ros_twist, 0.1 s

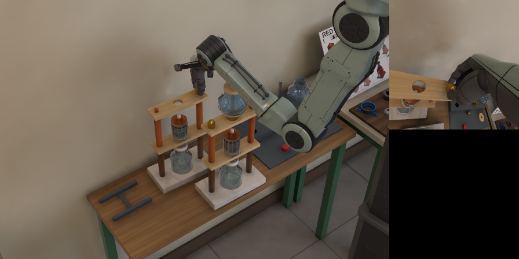R 613 -19 354, 0 0 -100, 79 -61 0, 13, tips 20 41 148, 31 76 150, 8 70 149, -14 52 67. Base. Camera -410 994 1509, 53 -51 -68, -71 -71 -2

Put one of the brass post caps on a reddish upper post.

twist: {linear: {x: 0.001, y: 0.000, z: -0.020}, angular: {x: 0.00, y: 0.00, z: 0.00}}
gripper: {position: 0.001}
thumb: {thumb_x: 0.000, thumb_y: 0.000, thumb_z: 0.000}
index: {index_x: 0.000, index_y: 0.000, index_z: 0.000}
middle: {middle_x: 0.000, middle_y: 0.000, middle_z: 0.000}
ring: {ring_x: 0.000, ring_y: 0.000, ring_z: 0.000}
cmd_vel: {linear: {x: 0.000, y: 0.000}, angular: {z: 0.00}}
